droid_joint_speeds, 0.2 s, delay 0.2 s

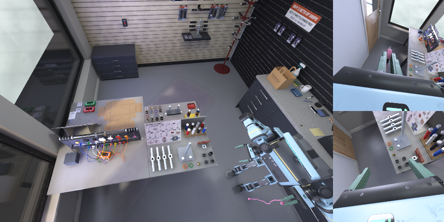R joints 141 39 -88 117 -99 102 -88, 478 -183 477, 63 -20 -75, -31 -95 -1, 108. L joints 153 41 -82 110 -106 90 -112, 489 175 653, 90 0 -44, 1 -100 1, 12. Torso joints 466. Base. Camera 1214 -29 1642, -20 -53 -82, -95 30 3

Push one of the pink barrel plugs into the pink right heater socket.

[0.00, 0.01, 0.00, 0.01, 0.00, 0.00, -0.01, 0.01, 0.00, -0.02, 0.00, -0.01, 0.00, 0.00, 0.00, 1.00, 0.000, 0.018, 0.016, -0.04]
